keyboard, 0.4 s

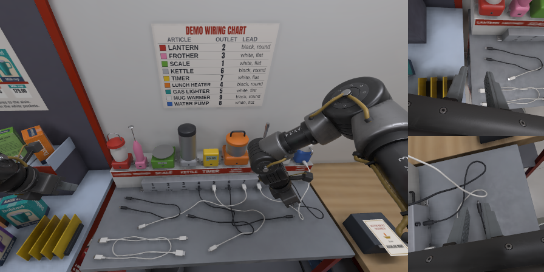R 330 571 379, 57 82 4, 8 0 -100, 23. L -429 447 346, 10 86 51, 98 0 -19, 30. Base. Head -3 36. Camera 693, 0 59 81, 100 0 0

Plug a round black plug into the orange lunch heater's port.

R> d8 f69 w1
